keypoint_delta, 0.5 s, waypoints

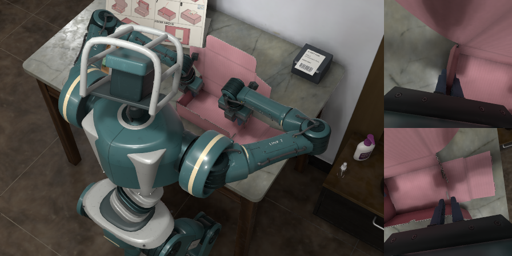R 136 1462 1069, 12 98 16, 80 0 -59, 15. L -21 1532 1251, 15 97 22, 81 1 -59, 9. Base. Camera 1569, -1 82 58, 100 1 0

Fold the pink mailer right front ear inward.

R466516433487505455462505473 L500505499492500505506500495 B500500500
